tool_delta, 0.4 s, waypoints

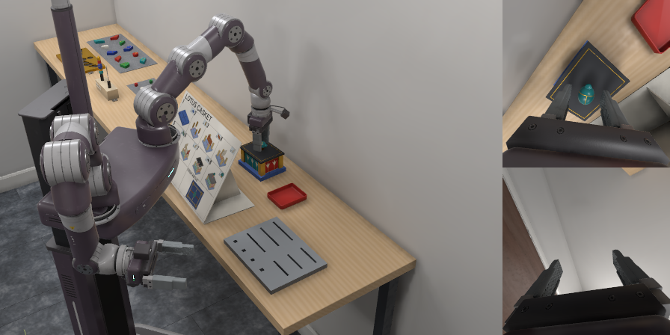R -173 962 1019, 99 7 -8, 9 -5 99, 94. L 11 1150 1847, 0 100 0, -43 0 -90, 54. Base. Camera 1238, -1 56 83, 100 2 0

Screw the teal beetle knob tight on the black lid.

R500500500 L500500499500500500446 B500500500
